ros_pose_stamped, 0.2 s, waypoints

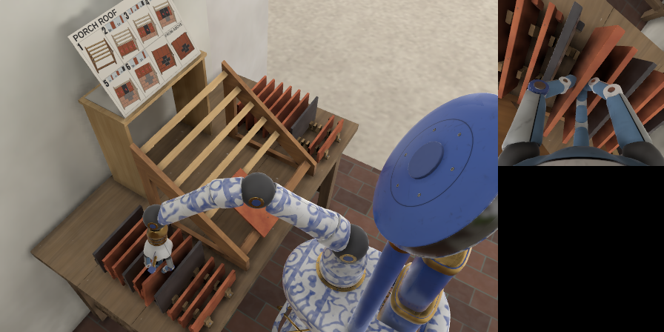R 570 303 858, 1 18 -98, 100 -1 0, 4, tips 0 -16 146, 4 5 145, -6 5 144. Base. Camera -37 680 2173, 35 -53 -78, -85 -53 -1
pose: {position: {x: 0.5697, y: 0.3034, z: 0.8578}, orientation: {x: -0.709, y: -0.699, z: -0.065, w: 0.062}}
gripper: {position: 0.0038}
thumb: {thumb_x: 0.0000, thumb_y: -0.0160, thumb_z: 0.1456}
index: {index_x: 0.0037, index_y: 0.0046, index_z: 0.1453}
middle: {middle_x: -0.0061, middle_y: 0.0048, middle_z: 0.1439}
base: {forward: 0.0000, left: 0.0000, turn_left: 0.000}

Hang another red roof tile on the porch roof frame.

pose: {position: {x: 0.5706, y: 0.3024, z: 0.8750}, orientation: {x: -0.702, y: -0.691, z: -0.122, w: 0.120}}
gripper: {position: 0.0318}
thumb: {thumb_x: 0.0000, thumb_y: 0.0135, thumb_z: 0.1264}
index: {index_x: -0.0273, index_y: -0.0157, index_z: 0.1127}
middle: {middle_x: 0.0236, middle_y: -0.0139, middle_z: 0.1148}
base: {forward: 0.0000, left: 0.0003, turn_left: 0.000}
